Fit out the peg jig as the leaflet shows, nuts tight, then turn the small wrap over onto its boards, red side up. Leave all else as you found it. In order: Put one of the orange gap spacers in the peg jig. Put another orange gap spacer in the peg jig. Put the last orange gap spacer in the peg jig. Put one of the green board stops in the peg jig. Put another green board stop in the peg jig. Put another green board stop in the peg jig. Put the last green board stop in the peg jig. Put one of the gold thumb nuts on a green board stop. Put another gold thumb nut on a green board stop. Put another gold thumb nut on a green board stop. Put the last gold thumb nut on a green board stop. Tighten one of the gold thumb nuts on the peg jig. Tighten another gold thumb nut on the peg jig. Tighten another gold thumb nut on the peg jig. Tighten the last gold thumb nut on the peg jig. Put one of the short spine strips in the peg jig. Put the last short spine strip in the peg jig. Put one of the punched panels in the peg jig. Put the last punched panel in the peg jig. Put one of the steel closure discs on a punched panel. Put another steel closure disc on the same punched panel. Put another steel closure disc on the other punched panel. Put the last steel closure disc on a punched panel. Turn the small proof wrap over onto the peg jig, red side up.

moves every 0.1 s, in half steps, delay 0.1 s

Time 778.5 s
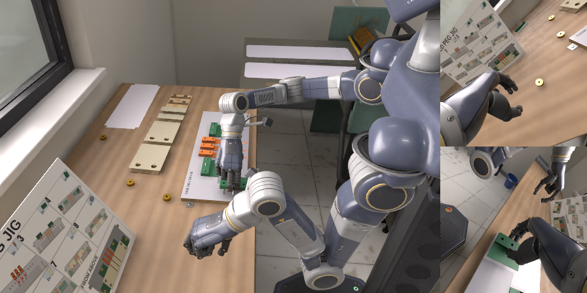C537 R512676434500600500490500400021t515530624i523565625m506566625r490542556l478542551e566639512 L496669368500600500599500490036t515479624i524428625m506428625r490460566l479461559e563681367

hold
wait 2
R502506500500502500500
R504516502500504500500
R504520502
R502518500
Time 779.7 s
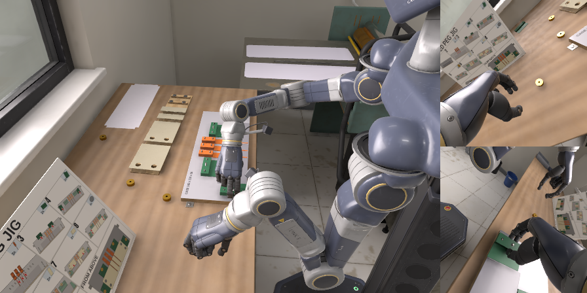C537 R512683434500600500489500401021t514530624i523565625m506566625r490542556l478542551e568643511 L496669368500600500599500490036t515479624i524428625m506428625r490460566l479461559e563681367

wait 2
Rt501511497i499494498m500496498
Rt499500500i499500500m500499500
Rt500498500i500502500m500502500
Rt500497500i500503500m500503500
Rt500496500i500504500m500504500
Rt500493500i500505500m500505500r500499502l500500502
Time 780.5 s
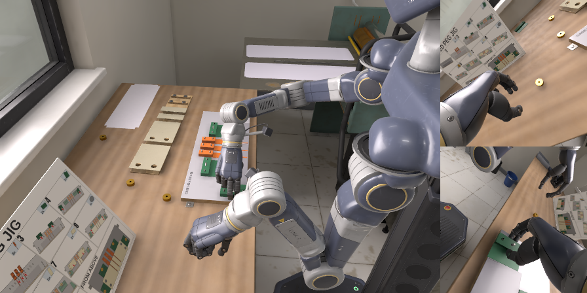C537 R512684434500600500489500401025t514528624i524568626m506568625r489543556l478542551e568642512 L496669368500600500599500490036t515479624i524428625m506428625r490460566l479461559e562681367

Rt501492500m500503500r501497503l500500503
Rt501492501r500498506l501498505
Rt501493501r500499504l500499503
Rr500500503l501498504
R502492500r500501504
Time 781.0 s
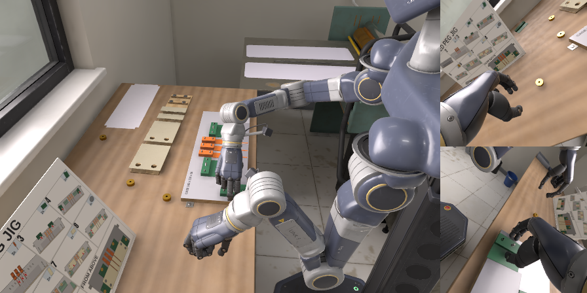C537 R512684434500600500489500401036t515522624i524573626m506572625r490540561l478540556e568642512 L496669368500600500599500490036t515479624i524428625m506428625r490460566l479461559e562681367

R502474500t501496500l501499503
R504450504t500501500r500500502
R509430515500502502500t500503500r500500502
R519436538500508500500e517472532
R533464565500514500500t500502500r500500501e551488544
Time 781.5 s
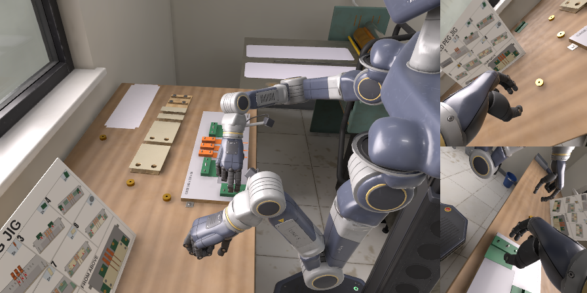C537 R513674435500600500488500401039t515519625i524573626m506572625r490540565l479539559e567639514 L496669368500600500599500490036t515479624i524428625m506428625r490460566l479461559e562681367

R541486584500518500500e576506546
R543496590500518500500e585512541
R543498590500518498500e587512535
R543498588500516498500e588510527
R541496588500516500500e589506521
